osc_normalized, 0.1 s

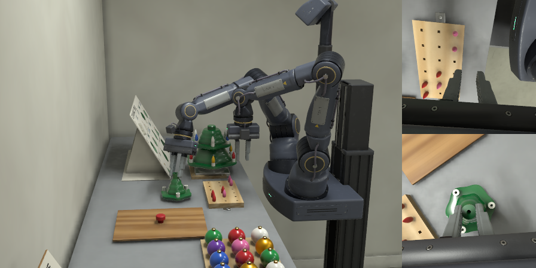R 548 185 940, 20 35 -92, 87 -50 0, 21. L 307 154 984, 0 0 -100, -100 -1 0, 24. Base. Camera 605 1850 1524, -8 -96 -26, -100 9 0

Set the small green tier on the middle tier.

[-0.011, -0.025, 0.111, -0.003, -0.005, -0.077, 1.00, 0.000, 0.000, 0.000, 0.000, 0.000, 0.000, 0.57, 0.000, 0.000, 0.000]
